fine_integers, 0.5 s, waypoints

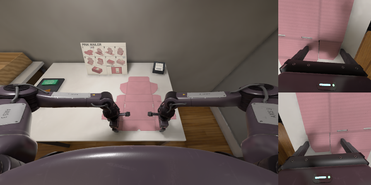R 339 -152 13, 2 0 -100, 100 1 2, 109. L 337 155 13, 2 0 -100, -100 -1 -2, 109. Base. Head 0 54. Camera 120 0 691, 59 0 -81, 0 -100 0
33916,-15246,1336,21990,22217,229,10926,33686,15505,1336,-22238,21954,-212,10941,0,0,0,3,9481

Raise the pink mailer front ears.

34034,-15246,239,22165,22405,-144,10102,33809,15507,240,-22323,22201,172,10013,25,-4,-1,7,9482
